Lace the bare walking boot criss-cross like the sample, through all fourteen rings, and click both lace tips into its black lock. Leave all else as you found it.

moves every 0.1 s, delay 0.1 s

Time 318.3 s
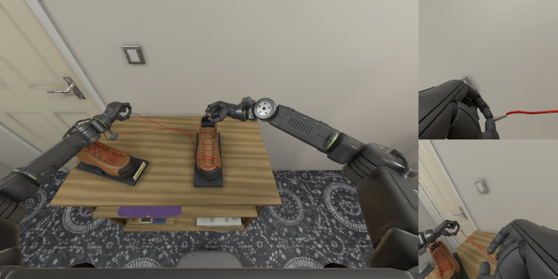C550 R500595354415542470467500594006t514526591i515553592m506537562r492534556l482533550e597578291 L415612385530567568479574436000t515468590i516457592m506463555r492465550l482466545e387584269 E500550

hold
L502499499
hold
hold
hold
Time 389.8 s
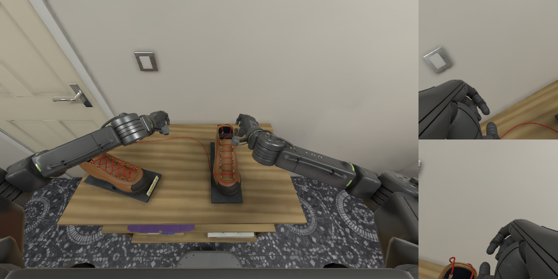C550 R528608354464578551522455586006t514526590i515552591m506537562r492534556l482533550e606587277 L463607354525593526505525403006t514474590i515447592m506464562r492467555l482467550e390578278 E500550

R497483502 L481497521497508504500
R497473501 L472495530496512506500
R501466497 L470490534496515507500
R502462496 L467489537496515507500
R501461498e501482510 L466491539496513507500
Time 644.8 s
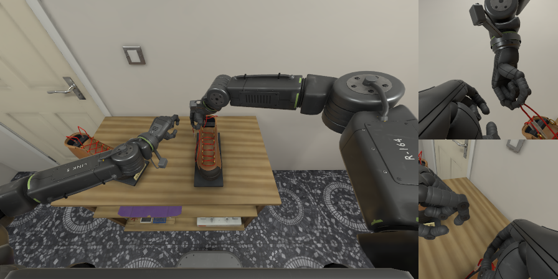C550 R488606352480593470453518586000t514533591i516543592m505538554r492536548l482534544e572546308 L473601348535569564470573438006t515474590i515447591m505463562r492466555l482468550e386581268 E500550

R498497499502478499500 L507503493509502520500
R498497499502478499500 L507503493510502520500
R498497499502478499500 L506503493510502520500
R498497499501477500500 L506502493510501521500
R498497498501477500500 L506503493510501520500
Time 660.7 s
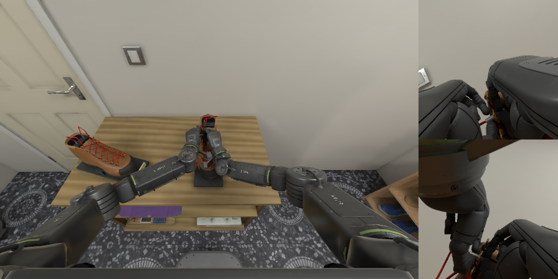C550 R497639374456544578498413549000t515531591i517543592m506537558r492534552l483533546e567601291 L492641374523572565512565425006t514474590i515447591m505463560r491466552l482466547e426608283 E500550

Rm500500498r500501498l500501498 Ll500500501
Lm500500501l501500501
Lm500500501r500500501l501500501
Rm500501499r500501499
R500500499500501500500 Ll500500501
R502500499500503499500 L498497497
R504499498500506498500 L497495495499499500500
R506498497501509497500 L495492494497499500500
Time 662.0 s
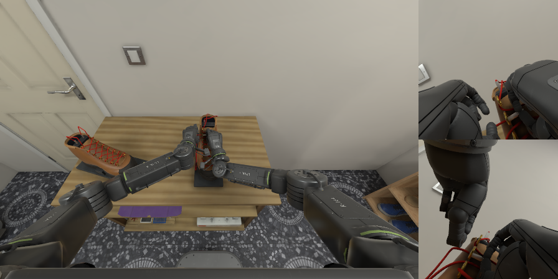C550 R501639373472546584500412548000t515531591i517543592m506537555r492535549l482534545e568603289 L489636372523579557513555418006t514474590i515447591m505463562r491466555l482467549e421605283 E500550

R508497498 L498495498494500500500
R505498498
hold
hold
R501499499
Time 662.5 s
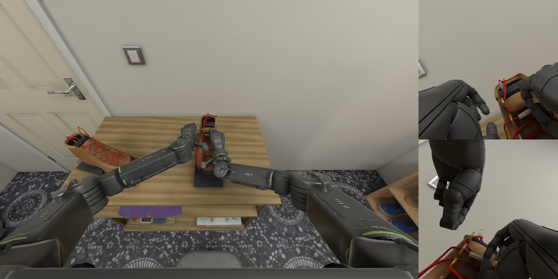C550 R503638373475547585501413548000t515531591i517543592m506537556r492534550l482534546e570603288 L488635371523584549513547413006t514474590i515447591m505463562r491466555l482467549e419602285 E500550

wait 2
R502499498501501500500 L498497497500500499500
R504498497501502500500 L495495495500500498500
R506497495501503500500 L492493492500500497500
R507496494500504500500 L491491491500501496500
R507495494500505499500 L489490491500501495500
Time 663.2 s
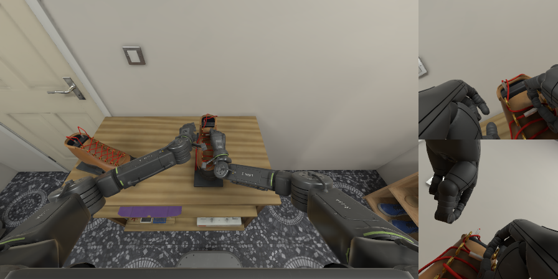C550 R505638372477546586502412548000t515531591i517543592m506537556r492534550l482534546e571603288 L486633370524584549514547413006t514474590i515447591m505463562r491466555l482467549e417602284 E500550

R507495494500507497500 L489489491499502495500e483492495
R506495494500508495500 L489488492498503495500e482490496
R506495493500509493500 L490487493498504495500e481488497
R506493492499510492500 L492485494496506494500
R507491491499511490500e500508492 L494484494495509494500
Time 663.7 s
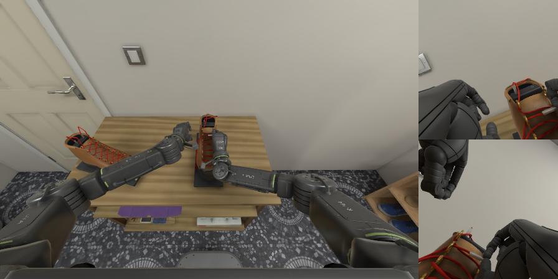C550 R508636370489547587503412548000t515531591i517543592m506537556r492534550l482534546e572604286 L482629366532583546514544411006t514474590i515447591m505463562r491466555l482467549e409598281 E500550

R509488490497511488500e502510489 L496483496493511494500
R511485491496509486500e506509487 L496483496493512495500
R516480494494505485500e515504490 L496482497492512495500
R520477499493500486500e523497492 L497482497492513495500
R524473504491494487500 L497482498492513495500
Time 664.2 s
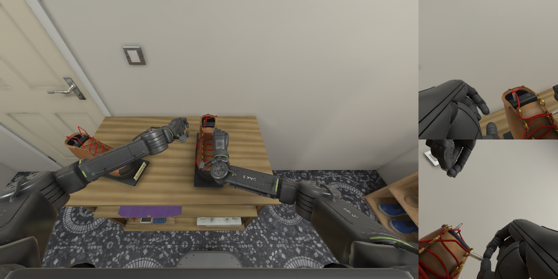C550 R513631367510552585493415553000t515531591i517543592m506537556r492534550l482534546e575607282 L480622364545583532503534406006t514474590i515447591m505463562r491466555l482467549e400589282 E500550

R527470508489490489500 L498482498492513495500
R531468510489488490500 L499482498492513494500
R534466511489487492500 L500483497492513494500
R538464511490489494500 L502484497492513494500
R542462512492491497500e541456500 L504485498492512494500
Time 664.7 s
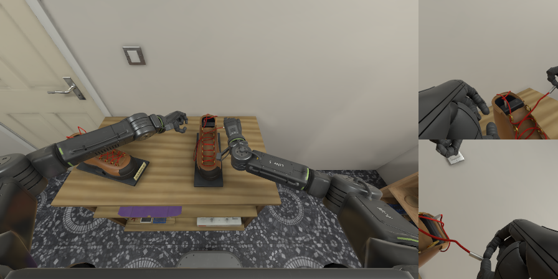C550 R525618370510563577471428563000t515531591i517543592m506537556r492534550l482534546e592597282 L479614363557582511486523404006t514474590i515447591m505463562r491466555l482467549e395575285 E500550

R546461513493494498500 L507485498492512494500
R549461514494495499500 L511486498492512493500
R551460514494496500500 L514488498492512493500
R551460514495496500500 L518489498492512492500
R551460514495496500500 L519490497492512492500
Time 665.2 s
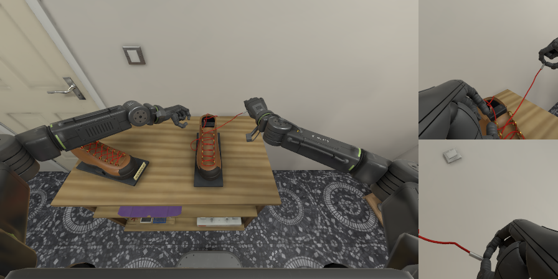C550 R545602376504572570462437567000t515531591i517543592m506537556r492534550l482534546e609577279 L482608362564576490470513406006t514474590i515447591m505463562r491466555l482467549e397566290 E500550

R551462514495496500500 L520490497492512492500
R552468513496497502500e515461491 L519490497492512492500
R553476512497497504500 L519491498492512492500
R556490510499497507500 L519491498492512492500
R558503509500497510500 L519491498492512492500
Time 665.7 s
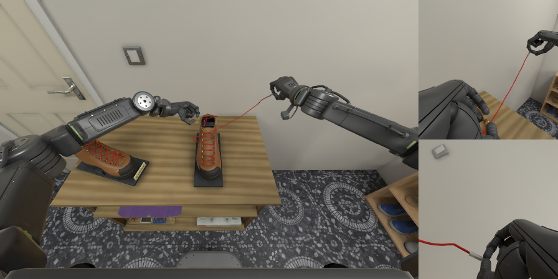C550 R568587382499576565459441569000t515531591i517543592m506537556r492534550l482534546e618560274 L491603361569565468454506412006t514474590i515447591m505463562r491466555l482467549e405573295 E500550

R558516507502497513500 L519490498492511492500
R555525506502498514500 L519491498492511493500
R550533505502498515500t500504498i500496498 L518492498493511493500
R544538504502498515500 L516492498493510494500
R536539503502498513500t500505498i500495497r500501499 L514493498494509495500
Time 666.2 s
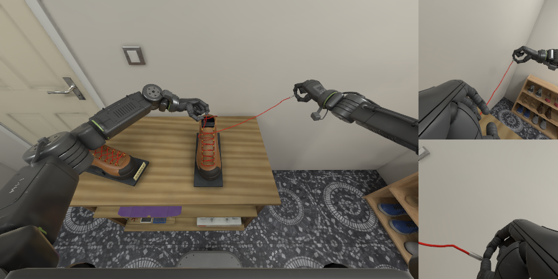C550 R593594385482573566468432566000t515531591i516543592m506537556r492534550l482534546e620558271 L500599360568552449439502421006t514474590i515447591m505463562r491466555l482467549e416576300 E500550

R528536502502499511500t501505497m500501499l500500499 L511494498495507495500
R519527501501500509500 L508495498496505496500
R512518500501500506500m500501498r500500499l500500499 L505497498497504497500
R505509499t500504498 L503497498
Rt500503499i501496498m500499500 L501498498
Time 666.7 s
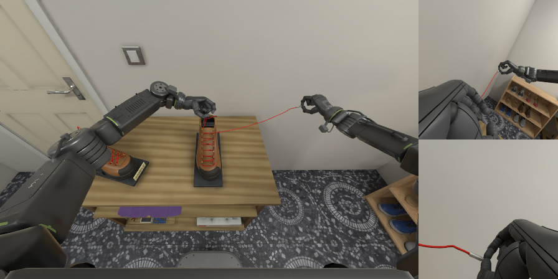C550 R605609387468567567479426564000t515531591i516543592m506538555r492535549l482534545e615566276 L505597359565543438431500428006t514474590i515447591m505463562r491466555l482467549e425577303 E500550

R499500499m500499502r500500501l501500501
hold
hold
hold
hold
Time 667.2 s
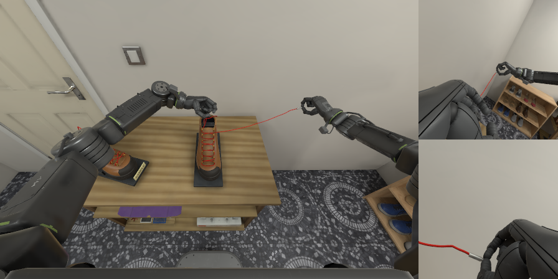C550 R606610387468567567479426564000t514531591i516543592m506537556r492535550l482534545e614567277 L505597359565542437430500429006t514474590i515447591m505463562r491466555l482467549e426577304 E500550

R498498498 L498499498e500496501
R497497498 L497499498
hold
hold
hold
